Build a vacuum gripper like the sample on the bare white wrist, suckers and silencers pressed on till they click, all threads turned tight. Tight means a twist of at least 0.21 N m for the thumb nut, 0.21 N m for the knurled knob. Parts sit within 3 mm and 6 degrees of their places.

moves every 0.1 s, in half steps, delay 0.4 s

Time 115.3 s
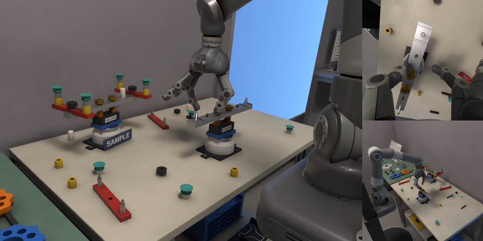C520 R523566468500600499412501548047t500461677i530625657m500531678r470625657e583456402

R536500486t500497501
R538502497
R532506505t500497501
R525508510
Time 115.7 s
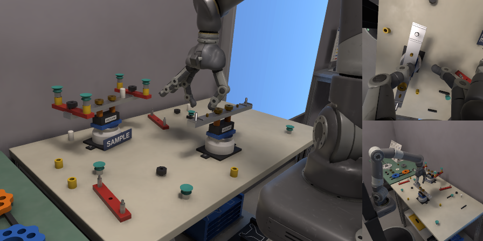C520 R523563468500600500412500548038t500470675i530625657m500531678r470625657e583456398

R523510509
R522510508500494500500
R513506506500460500500
R504502502500424500500
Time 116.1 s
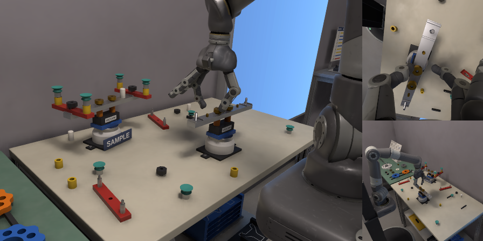C520 R531564468500600500412500548041t500467676i530625657m500531678r470625657e583455393

R500500500500408500500
R500500500500408500500
R500500500502438499500
R500502500502476499500
